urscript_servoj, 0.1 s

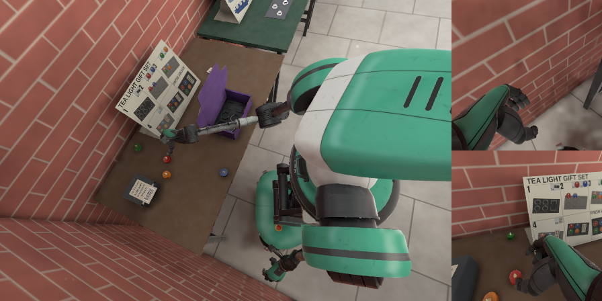R joints 28 13 -22 86 -9 -63 91, 646 -173 930, 50 37 -78, 61 -80 1, 34, tips 15 13 124, 16 80 126, 6 43 74, -10 40 66, -22 39 60. L joints -28 -10 23 71 -74 -7 112, 165 334 538, 21 -14 -97, -51 -86 1, 46, tips 15 -16 125, 21 -77 125, 4 -77 125, -12 -78 122, -27 -79 109. Torso joints 336. Base. Camera 218 184 1784, 15 -37 -92, -99 -5 -14
servoj([0.4890, 0.2311, -0.3864, 1.5052, -0.1484, -1.0972, 1.5806]) # right
rq_move(166) # right
set_thumb([0.015, 0.013, 0.124]) # right
set_index([0.016, 0.080, 0.126]) # right
set_middle([0.006, 0.043, 0.074]) # right
set_ring([-0.010, 0.040, 0.066]) # right
set_little([-0.022, 0.039, 0.060]) # right
servoj([-0.4857, -0.1692, 0.4100, 1.2328, -1.2865, -0.1209, 1.9577]) # left
rq_move(133) # left
set_thumb([0.015, -0.016, 0.125]) # left
set_index([0.021, -0.077, 0.125]) # left
set_middle([0.004, -0.077, 0.125]) # left
set_ring([-0.012, -0.078, 0.122]) # left
set_little([-0.027, -0.079, 0.109]) # left
set_torso([0.336])
set_base([0.000, 0.000, 0.0000])

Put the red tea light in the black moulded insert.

servoj([0.5093, 0.2092, -0.4246, 1.4131, -0.1648, -1.0598, 1.5742]) # right
set_thumb([0.015, 0.014, 0.125]) # right
set_little([-0.021, 0.039, 0.060]) # right
servoj([-0.4878, -0.1678, 0.4077, 1.2350, -1.2826, -0.1219, 1.9562]) # left
rq_move(132) # left
set_index([0.021, -0.078, 0.125]) # left
set_base([0.000, 0.000, -0.0001])
